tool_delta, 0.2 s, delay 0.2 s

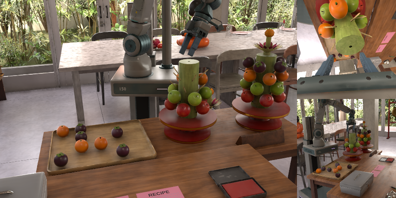R 145 240 1111, -43 87 -25, 33 -11 -94, 67. Base. Camera 590, -1 37 93, 100 2 0

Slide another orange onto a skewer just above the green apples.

R429505575508520521500 B500500500
